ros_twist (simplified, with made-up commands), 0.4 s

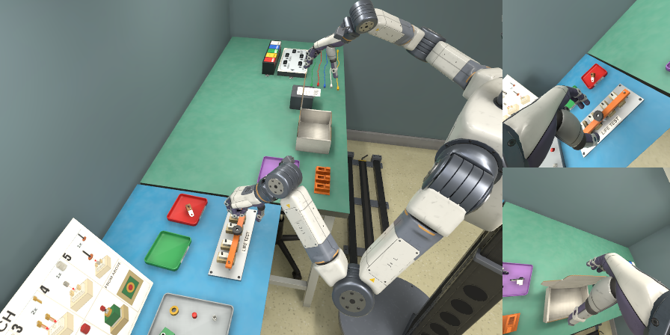R 599 -126 373, 0 0 -100, 100 0 0, 96, tips 15 -12 123, 21 106 124, 4 106 125, -13 107 122, -28 104 102. L 490 392 146, 1 0 -100, -95 -30 -1, 59, tips 15 -10 124, 24 -84 125, 7 -84 125, -10 -40 66, -22 -39 59. Camera 81 846 886, 48 -56 -67, -76 -66 0

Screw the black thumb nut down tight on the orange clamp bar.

right_twist: {linear: {x: 0.000, y: 0.000, z: 0.000}, angular: {x: 0.00, y: 0.00, z: 0.00}}
right_gripper: {position: 0.096}
right_thumb: {thumb_x: 0.000, thumb_y: 0.000, thumb_z: 0.000}
right_index: {index_x: 0.000, index_y: 0.000, index_z: 0.000}
right_middle: {middle_x: 0.000, middle_y: 0.000, middle_z: 0.000}
right_ring: {ring_x: 0.000, ring_y: 0.000, ring_z: 0.000}
right_little: {little_x: 0.000, little_y: 0.000, little_z: 0.000}
left_twist: {linear: {x: -0.054, y: -0.031, z: 0.080}, angular: {x: 0.00, y: 0.00, z: 0.45}}
left_gripper: {position: 0.060}
left_thumb: {thumb_x: 0.000, thumb_y: 0.000, thumb_z: 0.000}
left_index: {index_x: 0.000, index_y: 0.000, index_z: 0.000}
left_middle: {middle_x: 0.000, middle_y: 0.000, middle_z: 0.000}
left_ring: {ring_x: 0.000, ring_y: 0.000, ring_z: 0.000}
left_little: {little_x: 0.000, little_y: 0.000, little_z: 0.000}
